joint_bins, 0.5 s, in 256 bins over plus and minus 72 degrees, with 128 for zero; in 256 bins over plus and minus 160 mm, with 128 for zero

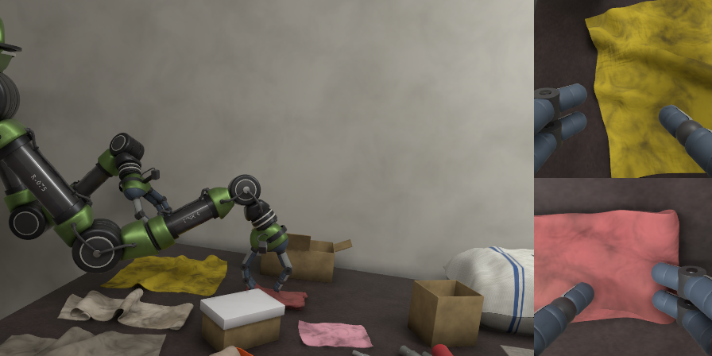R joints 16 31 88 -14 -82 -160, 659 -417 36, 0 1 -100, -78 62 1, 43, tips 0 -31 146, 12 30 147, -12 30 147. L joints -28 17 121 44 -111 80, 504 -93 120, 51 -35 -79, -72 -67 -17, 54, tips 0 36 146, 12 -35 147, -12 -35 147. Torso joints 346. Camera 80 -1264 444, 54 83 -14, 84 -54 8

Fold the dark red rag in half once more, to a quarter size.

128 127 126 128 131 129 88 128 128 128 128 128 128 128 128 128 128 128 128 128 128 128 111 128 128 128 128 128 128 128 128 128 128
